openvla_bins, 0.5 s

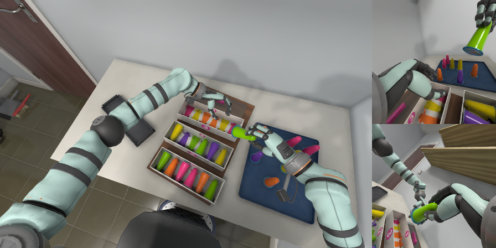R 190 37 501, -45 -19 87, -40 -83 -38, 18, tips 13 22 104, 18 52 105, 3 52 105. L 137 -34 651, 35 83 43, -93 37 3, 34, tips 13 -16 104, 18 -63 105, 3 -63 105. Base. Camera 760, -5 -42 -91

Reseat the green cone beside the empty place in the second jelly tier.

130 134 111 142 128 117 10 128 128 128 128 128 128 128 128 128 127 130 129 142 143 129 108 128 128 128 128 128 128 128 128 128 128 128 128
